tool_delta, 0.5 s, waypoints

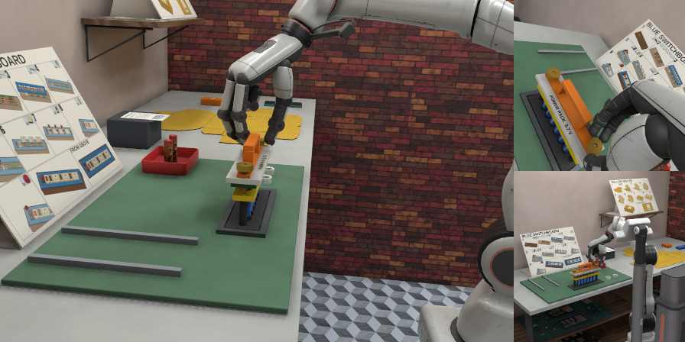R 12 237 965, 0 100 0, -91 0 -41, 29, tips 21 41 177, 34 92 178, 9 92 178, -14 57 93, -31 55 85. Base. Camera 368, 1 30 95, 100 -4 0

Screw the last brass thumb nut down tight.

R499500502500500510475t502517496i499489498m500490497r500500496l501501497 B500500500
